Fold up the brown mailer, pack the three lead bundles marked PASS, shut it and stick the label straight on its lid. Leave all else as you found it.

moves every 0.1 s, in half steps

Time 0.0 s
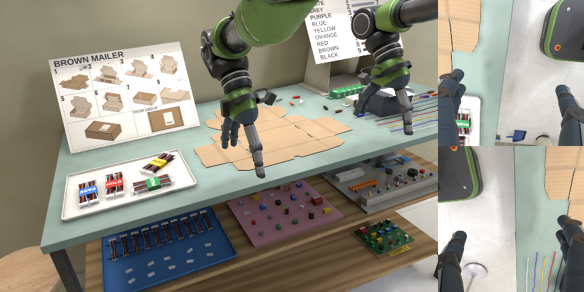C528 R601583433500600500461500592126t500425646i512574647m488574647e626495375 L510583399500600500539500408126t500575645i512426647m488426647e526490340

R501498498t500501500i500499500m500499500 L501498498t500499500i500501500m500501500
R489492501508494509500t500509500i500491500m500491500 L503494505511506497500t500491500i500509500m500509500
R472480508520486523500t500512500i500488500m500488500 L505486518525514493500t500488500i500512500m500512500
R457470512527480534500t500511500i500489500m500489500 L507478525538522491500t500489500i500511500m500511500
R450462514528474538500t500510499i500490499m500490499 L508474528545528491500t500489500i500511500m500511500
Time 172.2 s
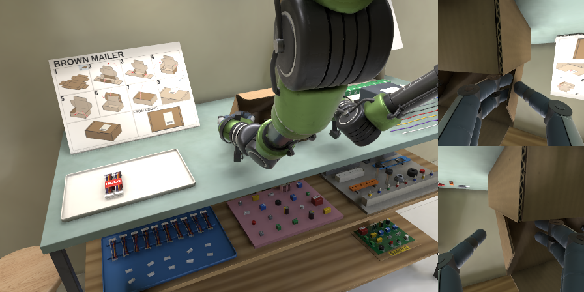C528 R556584468438515577424512436070t500455645i512542647m488542647e627514384 L510584454507515599401488509000t500512645i512495646m488496645e532514339

R520492462
R532486445498498499500
R539478441495496496500
R547464458484490491500
R552450483469484484500
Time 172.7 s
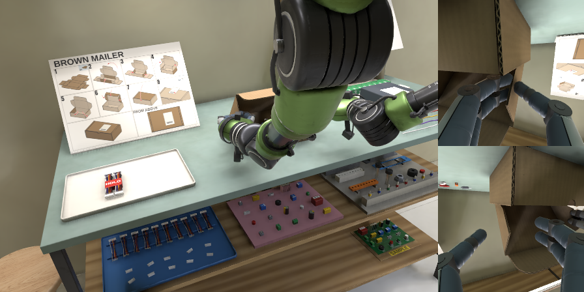C528 R562581459437520575426512434070t500456645i512542647m488543647e641514376 L510584454507515599401488509000t500512645i512494646m488496645e532514339

R554434502460478481500
R543430509458476481500
R530430511462476482500
R517434514466476483500
R505438516466476483500
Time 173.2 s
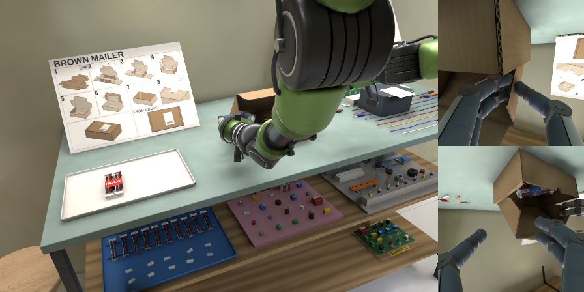C528 R571569461432549554438499422070t500456645i512542647m488543647e655510360 L510584454507515599401488509000t500512645i512494646m488496645e532514340

R480442523464476482500
R456446528460474481500
R433450534453472477500
R415450536446468473500
R404460533444464472500
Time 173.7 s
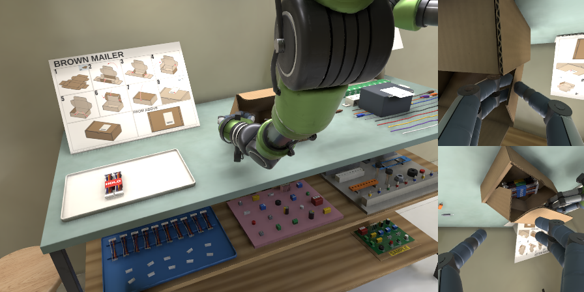C528 R562559467434571524450482415070t500456645i512542647m488543647e642513370 L510584454507515599401488509000t500512645i512494646m488496645e532514339

R398484525447466475500
R397512516453470477500
R396534510458476479500
R405546504464480482500
R417548497469482484500
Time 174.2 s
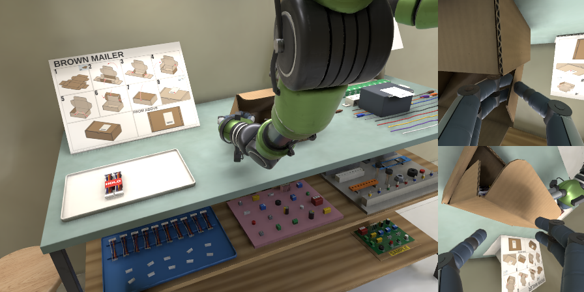C528 R541562470446583484463460416070t500456645i512542647m488543647e620511398 L510584454507515599401488509000t500512645i512494646m488496645e532514339

R440546485476488488500
R469540472
R492530466495498496500
R500516473
R500506481
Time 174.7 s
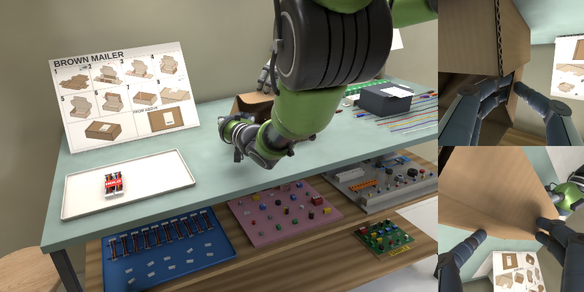C528 R533569465451583473466453419071t500456645i512543647m488543647e613508403 L510584454507515599401488509000t500511645i512494646m488496645e532514339

R499500489
R499498491
hold
hold
Rt500502500i500500499
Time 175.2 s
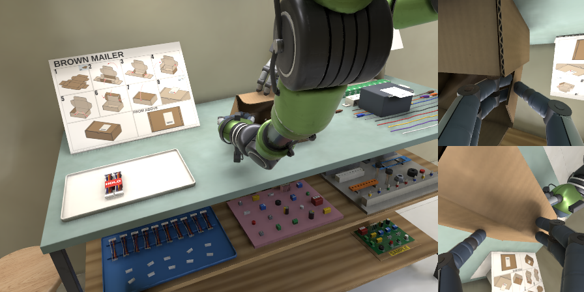C528 R533569464452583473465454418071t500455645i512543647m488543647e613509402 L510584454507515599401488509000t500511645i512494646m488496645e532514339

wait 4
Rt500503501i500499501 Lt500496499i500509496
Lt500499500i500503499m500501500
Lt500501500i500499500m500499500
L502498501t500502500i500498500m500497500
Lt500503500i500497500m500496500
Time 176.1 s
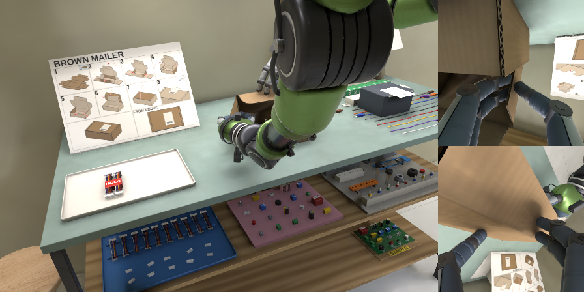C528 R533569464452583473465454418070t500456646i512544647m488543647e613509402 L510584454507515599401488509002t500513645i512492646m488495645e532514339

Rt500502500 Lt500505500i500495500m500494500
Rt500502499 Lt500513500i500486500m500485501
Ri500498500 Lt500511500i500487500m500486501
Lt500506500m500489501
hold
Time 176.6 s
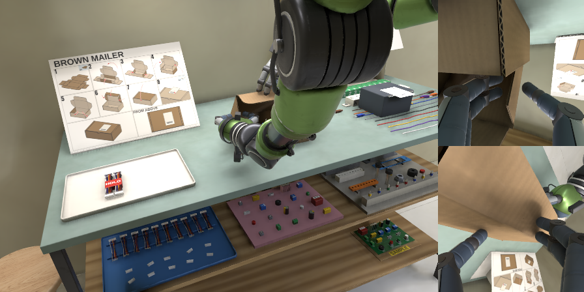C528 R533569464451583473466453418069t500457645i512544647m488543647e613509402 L510584454507515599401488509028t500525645i512479646m488480646e532514339

L500498492i500498500
L504494468
L507488444
Ri500497500 L512484426
Rt500500501 L522476423498500499500
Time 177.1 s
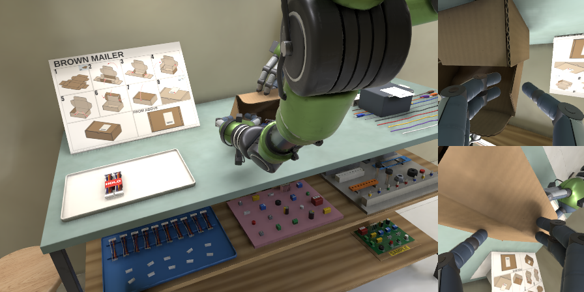C528 R533569464451583473466453419069t500457645i512544647m488543647e613509402 L511583447507516598401488509030t500525645i512477646m488478646e533513331

L540462431492502498500
L559446439485502495500
L574434444479504493500
Rt500499500 L581432450477504493500
L582436467479504493500
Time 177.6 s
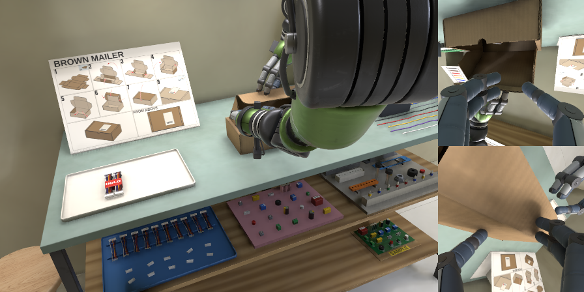C528 R533569464451583473465454418069t500457646i512543647m488543647e613509402 L522572434509526596401492511030t500525645i512477646m488478646e528508309

L582444492479504493500
Rt500499499 L580456527479504493500
L579466556479504493500
L575472576480504496500
L569476576482504497500
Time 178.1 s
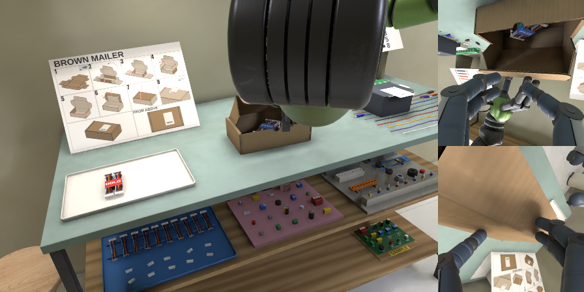C528 R533569464452583473466453419070t500456645i512543647m488543647e613509402 L538563439512540591401498514030t500525645i512477646m488478646e519509312

Ri500498499 L548482553
hold
hold
Ri500498500
hold
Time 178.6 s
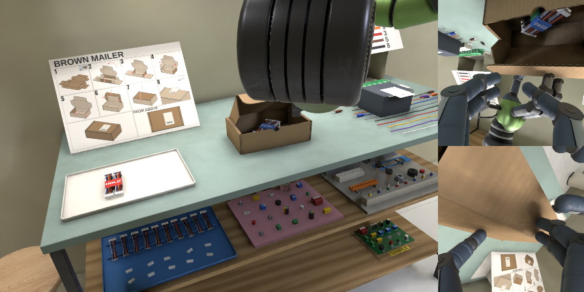C528 R533569464451583473465453419070t500455645i512543646m488543647e613509402 L545561446514544589401500515030t500525645i512477646m488478646e521511319

Rt500501501
R503500499i500499501 L502508501
R506500500500502500500 L504520501503502499500
R507500498 L504530501504504499500
R509500497500504500500 L506536502506504500500
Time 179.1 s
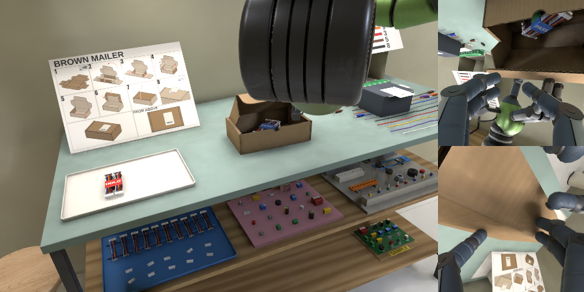C528 R533569464451583473465453419070t500456646i512543647m488543647e614509402 L545564447515543589401500516030t500525645i512477646m488478646e522511319

R509500497497504501500 L503536503509504499500
L502534507511502497500
R505500497497502501500i500499500 L499534510514502496500
R503500497496502501500i500501500 L498534512516500497500
R503500497495504503500 L500530513513500498500t500500501
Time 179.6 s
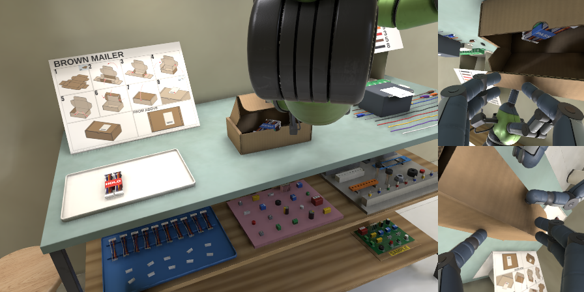C528 R534569464450582473464452420069t500456646i512542647m488543647e614509402 L545571448517535592402500518029t500524645i512477646m488478646e524512323

R503500497495504503500 L500524515509500499500
R502502494495502503500 L499520516
R502502494495502503500t500500499 L497518518
R502502494496502501500 L497516516t500501501
R504504493496502501500 L500518515
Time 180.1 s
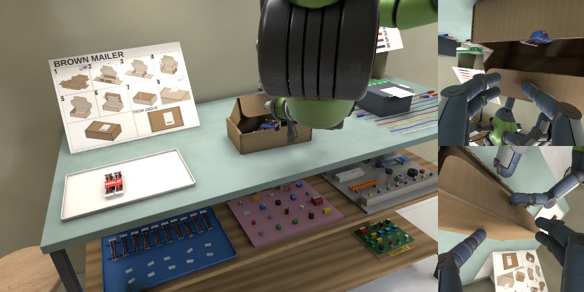C528 R534569463448581472463449422071t500455645i512543647m488543647e615509402 L544576451517531594402500518028t500523645i512477646m488478646e526513327

R504508489498500499500 L501520509t500502501
R505514485503498499500 L502524501
R506518481508496496500 L504526493t500503501
R507522479510496495500t500502501 L505528489
R505524476510496495500 L505528491t500504501
